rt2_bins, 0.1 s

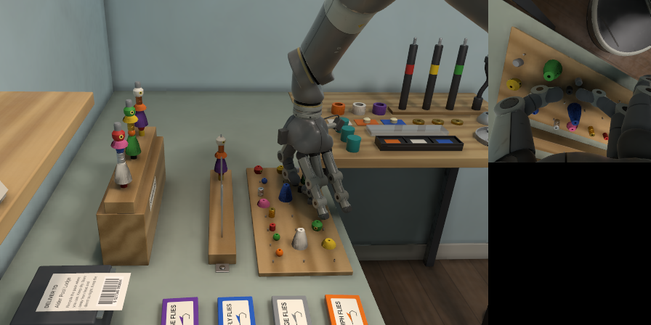R 515 -86 10, 0 0 -100, -72 70 0, 21, tips 0 -23 158, 30 121 160, 0 21 160, -30 125 157. Camera 370 827 538, 26 -85 -45, -95 -30 2

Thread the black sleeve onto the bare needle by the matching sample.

0 128 128 128 128 128 128 223 128 130 128 128 128 128 128 126 128 128 128 128
